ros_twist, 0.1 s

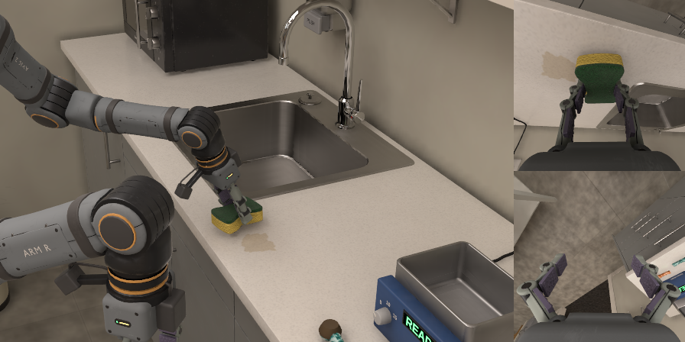R 641 -214 1141, 0 0 -100, 0 100 0, 106. L 469 486 953, 20 32 -93, -86 52 -1, 45. Camera 991 -800 1772, -31 83 -46, 94 35 0

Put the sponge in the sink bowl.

right_twist: {linear: {x: 0.000, y: -0.001, z: 0.000}, angular: {x: 0.00, y: 0.00, z: 0.00}}
right_gripper: {position: 0.106}
left_twist: {linear: {x: -0.038, y: 0.016, z: 0.048}, angular: {x: 0.00, y: 0.00, z: 0.00}}
left_gripper: {position: 0.043}
